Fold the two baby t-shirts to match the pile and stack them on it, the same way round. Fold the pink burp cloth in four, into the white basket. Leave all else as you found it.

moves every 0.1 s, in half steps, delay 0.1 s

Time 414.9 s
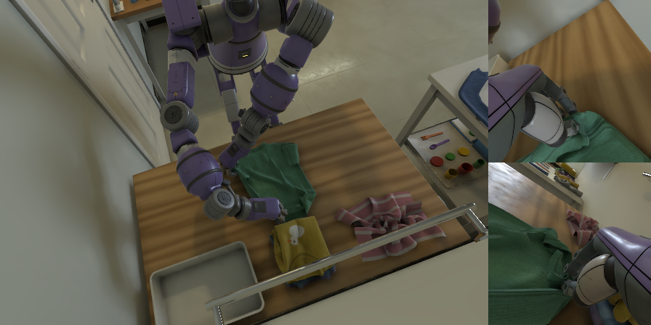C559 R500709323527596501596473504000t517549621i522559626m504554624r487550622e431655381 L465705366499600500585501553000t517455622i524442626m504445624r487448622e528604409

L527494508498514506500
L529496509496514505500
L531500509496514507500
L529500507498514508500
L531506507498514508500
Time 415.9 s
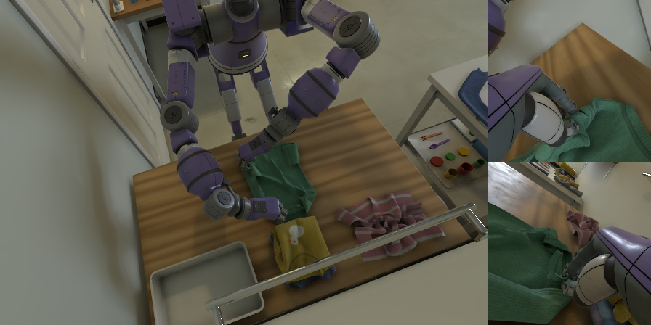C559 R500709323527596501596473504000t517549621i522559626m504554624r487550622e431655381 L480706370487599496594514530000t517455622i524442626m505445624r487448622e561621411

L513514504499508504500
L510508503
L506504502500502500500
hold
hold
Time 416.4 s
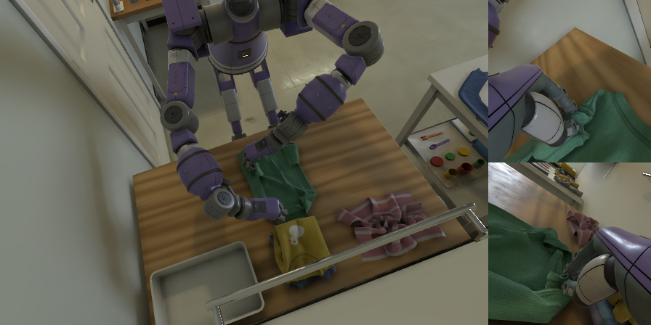C559 R500709323527596501596473504000t517549621i522559626m504554624r487550622e431655381 L483709371484599496596516524000t517455622i524442626m505445624r487448622e566628413

hold
hold
hold
L498500499
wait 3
R502500501
R504502501 L502502501499500502500
R506502502 L504504501
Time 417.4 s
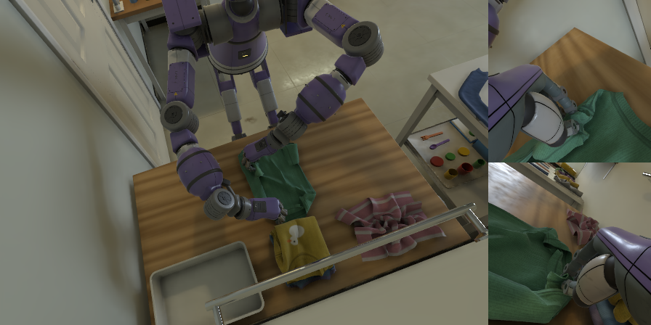C559 R500709323527596501596473504000t517549621i522559626m504554624r487550622e431655381 L483709371484599496596516524000t517455622i524442626m505445624r487448622e566628413

R506502502 L504504501
R506502502 L504502501
R505502504 L504502501
R503502503 L504502501
R504502501498500499500 L504502501
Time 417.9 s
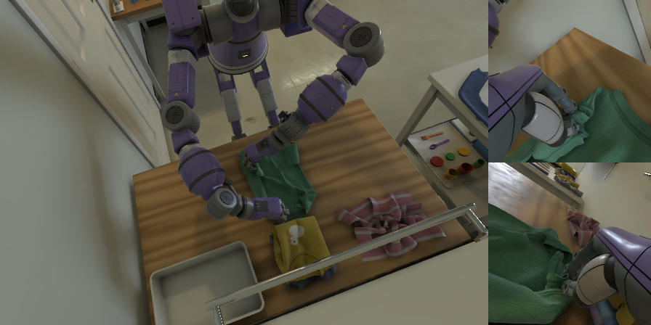C559 R502709323527596501596472504000t517549621i522559626m504554624r487550622e432655381 L484709371483599496595517524000t517455622i524442626m505445624r487448622e567629414

L502502501
hold
hold
L504500501501500502500
L508500502t501483492i496515494m500505498r500498500
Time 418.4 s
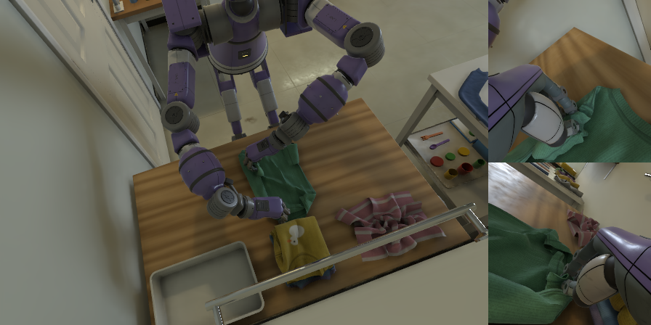C559 R502710323528596501596472504000t517549621i522559626m504554624r487550622e432656381 L484710372483598496595518524000t517455622i524442626m505445624r487448622e568630414

L515500505t499501500i497503498m499497500r500492500
L519500508t498509503i498500500m499497501
L519498506t498517503i498493500m500491501r500489500
L517494505t499513502i499497500m500496501r500497500
L513484504501498498500t500511501i499493500m500493500r500494500
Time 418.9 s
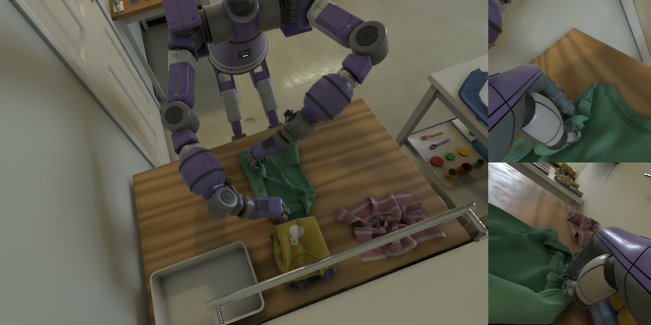C559 R502710323528596501596472504000t517549620i522559626m504554624r487550622e432656381 L488709373482598496595518525013t515466624i521438626m504438625r487438622e572631416

L510476501501496496500t500501500i500499500m500499500r500499500
L507472498502494494500t500502500i500497500m500497500r500495500
L506472500502496494500r500498500
L509472498502496494500t500502500i500498500m500498500r500497500
L511474497501496496500m500498500
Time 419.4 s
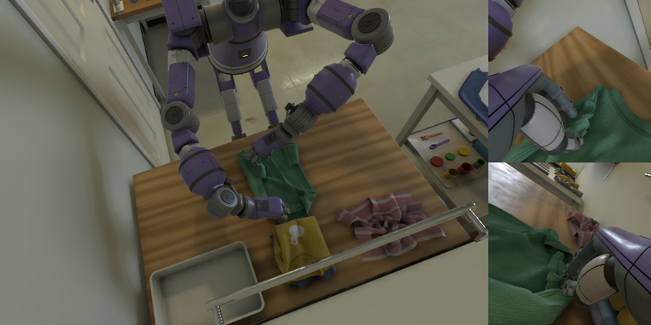C559 R502710323528596501596472504000t517549620i522559626m504554624r487550622e432656381 L491703373486599497595514528023t515472625i521434625m504434626r487434622e572623418

L509478497501496496500i500499500
L509482497501496496500
L507486498
L505490497
hold
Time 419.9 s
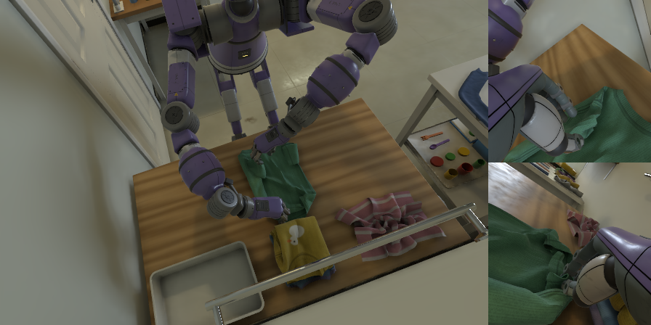C559 R502710323528596501596472504000t517549620i522559626m504554624r487550622e432656381 L493698373489599497594511531025t515473625i521433625m504433626r487433622e572616419

hold
hold
R502502501502500501500t502518490i497479491m500493496r500501500
R506502502t500506497i498486494m500497498r500504500
R513500504t499488503i500499498m500507501r500511500
R515498505t500487504i501498499m501505501r500507500
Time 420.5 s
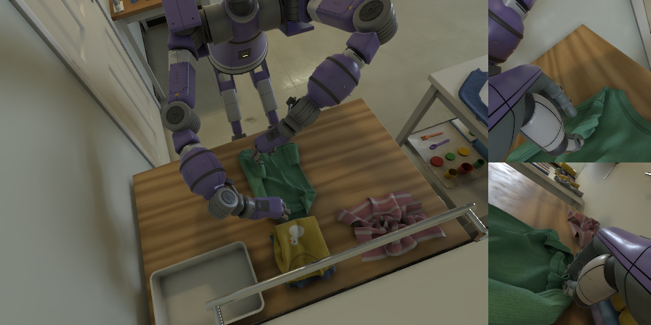C559 R503710324528596501596472504000t515549620i520560626m503554624r487551622e433656381 L493698372489599497594512531025t515473625i521433625m504433626r487433622e572616419

R517498507t499480504i500504499m501510501r500508499
R515496507t499488502i500503500m500503500r500503500
R511494503t500492501i500505500m500504500r500505500
R506490502t500498500
R501486502499500502500t500499500i500503500m500502500r500503500
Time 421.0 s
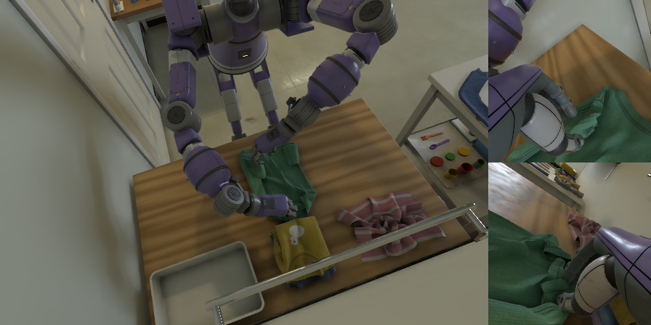C559 R506709325527596501596473504017t515530624i521562625m504562625r487562622e433656381 L493698372489599497594511531025t515473625i521433625m504433626r487433622e572616419

R499482504501500504500t500499500m500502500r500502500
R499478502r500502500
R501480502499500502500i500501500
R501484502499500502500
R499488502
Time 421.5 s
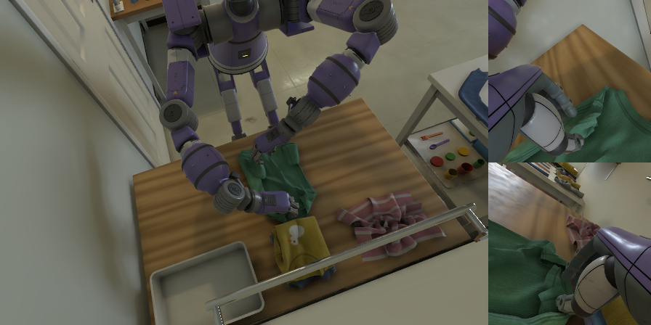C559 R507704326525597501597475504022t515529625i521565625m504565625r487566622e431652381 L493698372489599497594512531025t515473625i521433625m504433626r487433622e572616419

R499492502
hold
R500500500
hold
L502500501t500501500
R498496499499500502500 L515498505501500498500
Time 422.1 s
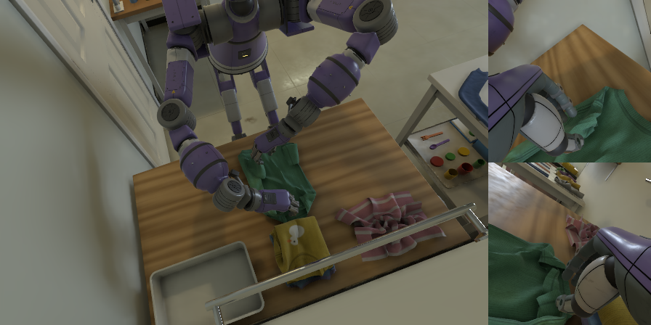C559 R507703326525597501597475504022t515528625i521565625m504565625r487566622e430652381 L493698372489599497594512531025t515473625i521433625m504433626r487433622e572616419

R496494499t500499500i500501500m500501500r500501500 L531496509501498498500i500499500r500499500
R492488500499500502500 L548492514
R489486501501500504500m500501500 L561490519501498498500t500501500m500499500
R487484502501500504500t500499500m500501500 L574488518
R486484506501498504500t500499500i500501500r500501500 L578488517501498496500
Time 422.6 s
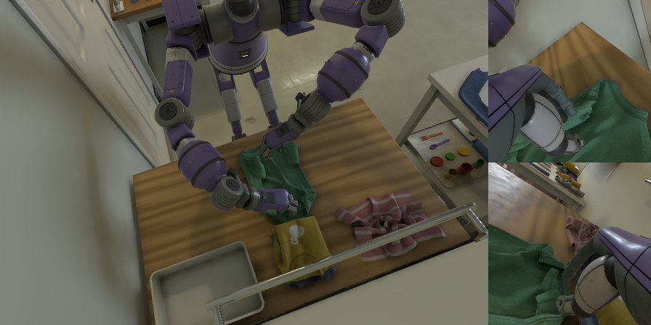C559 R505700326522598501597478504023t515528625i521566625m504566625r487567622e428650380 L505696376490599497594510532027t515474625i521432625m504432626r487432622e582615428

R483484507500498506500 L576490512
R484484510500500506500t500499500m500501500e477480499 L569492506501496498500
R481488513500500506500e470476501 L558496501
R479488521500500506500t500499500i500501500m500501500r500501500e463482504 L550498492501496498500
R471488539500500508500e445484508 L551500478
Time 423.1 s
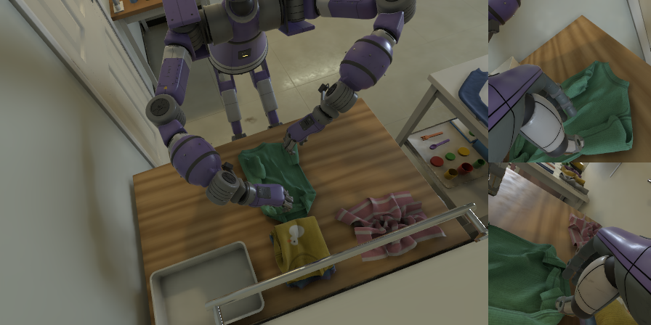C559 R501697328518598501598482504026t515527625i521567625m504567625r487568622e423646380 L522694378492600497593509535028t515475625i521432625m504432626r487432622e590616437

R467488559500500508500t500499500m500501500e431482515 L551500461500496500500
R463492574500500508500e423478520 L551500449
R462492583500500508500e426478524 L545502441500496500500
R469496582502500509500e436480526 L532502436
R478498581502498509500e449482524 L522502435501498498500
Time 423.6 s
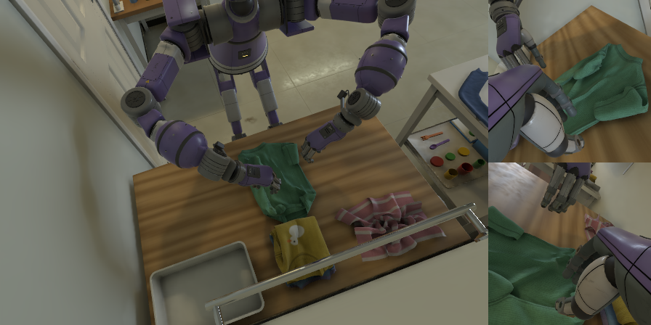C559 R490694346509600500600491504028t515526624i521568625m504568625r487568622e401640386 L536694366492600497592509538028t515475625i521432625m504432626r487432622e590622436

R489502584502498509500e463480518 L515504431501498496500
R499502587501500511500 L509508430
R508504584501500511500 L502510432501498496500
R518506572502500507500 L495510442500496494500
R532508554 L489512461500498494500
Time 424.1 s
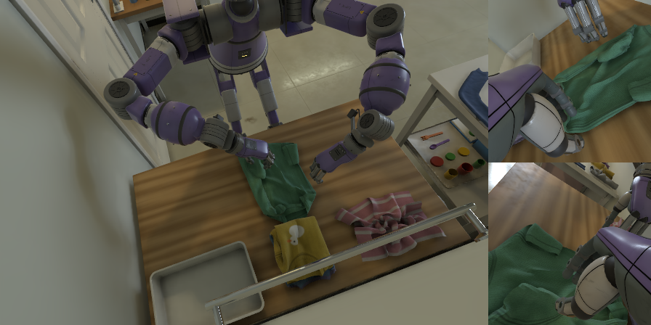C559 R489695368500600499600500504028t515526624i521568625m504568625r487568622e396635389 L539695348494600498592506539028t515475625i521432625m504432626r487432622e580627423

R546508541 L485514474
R559512534500502500500e549492475 L484518483501500496500
R571516534500504500500e559492472 L482520484502500494500
R576518531500504500500e571502471 L483520488502500494500
R577520529500504500500 L482520490502500494500
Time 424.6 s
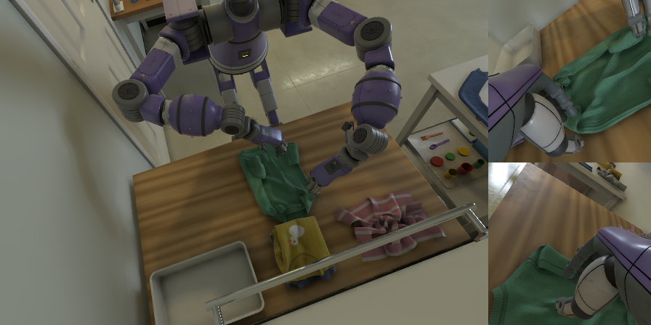C559 R501697378500600500600500503028t515526625i521568625m504568625r487568622e405634384 L535699343498600500592502540028t515475625i521432625m504432626r487432622e574630418

R566522524 L485520493
R555524519 L487518496
R538522512 L492514498
R525516508 L494510498
R511508503
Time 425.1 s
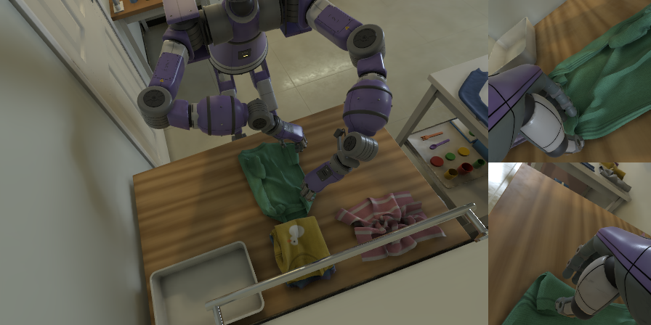C559 R517703384499600500600501501028t515526624i521568625m504568625r487568622e421638380 L532704341501600501592499540028t515475625i521432625m504432626r487432622e570632415

hold
R500500500
hold
hold
R500504500 L500502500
R502506501 L500506500
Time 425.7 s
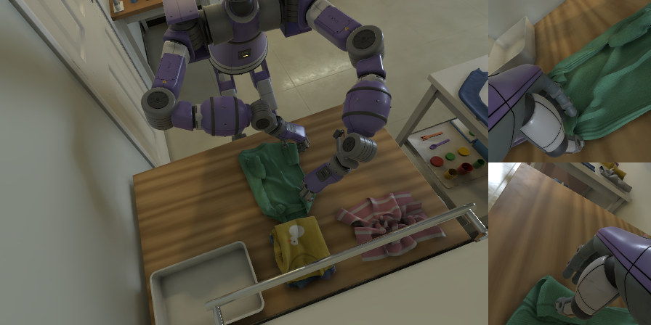C559 R519704385500600500600500501028t515526624i521568625m504568625r487568622e422639379 L532705341501600500592499540028t515475625i521432625m504432626r487432622e569633415

R502510501 L498510501
R504514501 L498512501
R504518501 L499516502498500501500
R503520503 L499518502
R504518501 L499516502
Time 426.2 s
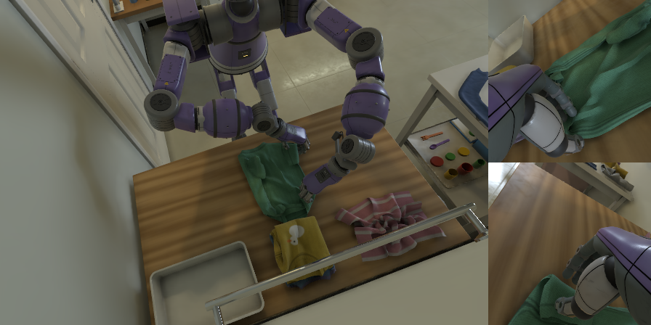C559 R520708385499600500600501501028t515526624i521568625m504568625r487568622e424641379 L531708341500600499592500540028t515475625i521432625m504432626r487432622e569634415

R504514501 L498514501
R502512501 L498510501
R502508501 L499508502
R502504501
hold
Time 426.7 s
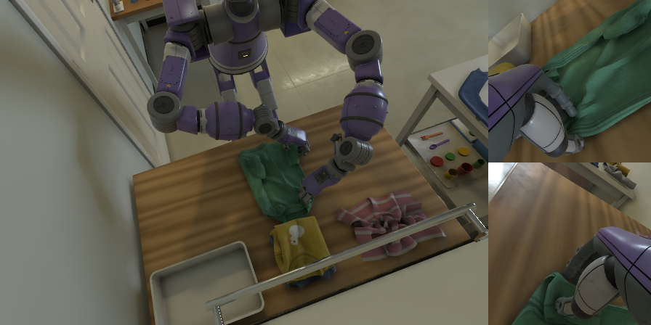C559 R520711385499600500600501501028t515526624i521568625m504568625r487568622e425643379 L531711342500600499592500540028t515475625i521432625m504432626r487432622e570636415

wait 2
R500502500 L500502500
R500504500 L500504500
R498506499 L500506500
R500508500 L500506500
R500508500 L500508500
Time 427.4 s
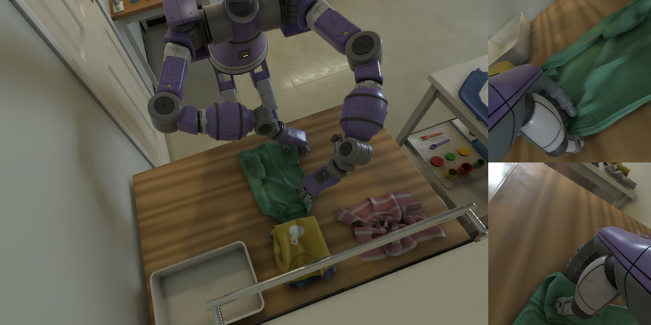C559 R520712385500600500600500501028t515526624i521568625m504568625r487568622e425644380 L531712342500600499592500540028t515475625i521432625m504432626r487432622e569637415

R500508500 L500508500
R498508499t501503499i500499500r500496500 L498508499t500498500i500501500m500502500r500501500
R498508499t501509498i500496499m500498499r500495500 L498510499
Rt502518495i499491498m500495499 Lm500500501r500505500
R498506499t503528491i499486496m500492498 Lt501488497i500506499m500502500r500506500
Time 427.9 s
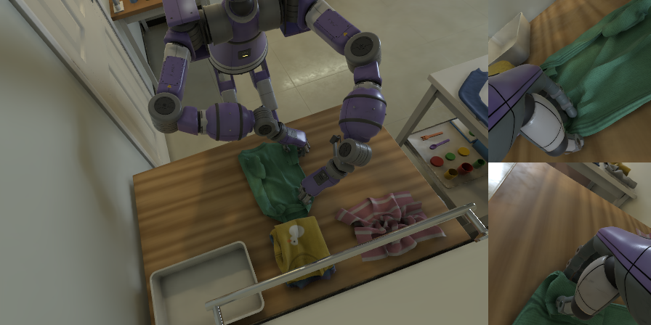C559 R520713385499600500600501501022t515530623i521565625m504567625r487565622e425645380 L530713341500600499592501540024t515473625i521434625m504434625r487433622e569638415

R498506499t503527489i499486495m500492497r500499500 Lt502480494i500510497m500504499
Rt502515494i500491497m500494498r500497500 L502508501t502479493i500511497m500505499r500503500
R498504499t501507498i500493499m500497500r500496500 Lt501490497i500506499r500502500
R500506500t500501500i500496500m500499501 Lt500501501i500501501m500501501r500502500
R500506500t500498501i500497500r500497500 L502508501t500504502i500500501r500502500
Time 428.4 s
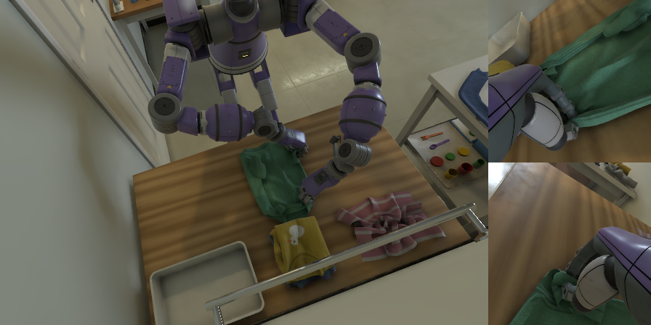C559 R520714385500600500600500501001t516544620i521559624m504560624r487560622e424645380 L530713341500600499592501540002t516458621i521442624m504439624r487440622e569638415

Rt500497502i500498500m500500501r500497500 Lt499504502i500499500r500503500
R498508499t499495502i500499500 Lt499504502r500503500
Rt499494502i500501500m500501501 Lt499504502i500498501
Rt499494502 L501510502t500503501i500498501
R496508501t499492503i500502501m500502501r500503500 Lt500504501i500497501m500499502r500497500
Rt499491503i500501501r500504500 Lt500504501r500496500
